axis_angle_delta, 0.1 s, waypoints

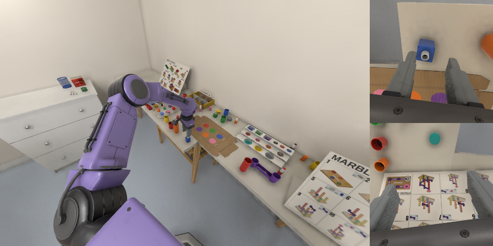R 384 -444 287, 0 0 -100, 0 100 0, 94. L 577 354 81, 0 0 -100, 44 90 0, 41. Base. Head 35 42. Camera 119 48 656, 61 43 -67, 57 -82 0

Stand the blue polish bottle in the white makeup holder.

right position: 0.0 0.0 0.0
left position: -0.1 -0.7 -1.0; rotation: -0.78 -0.03 0.62 0.1
head: -0.1 0.0
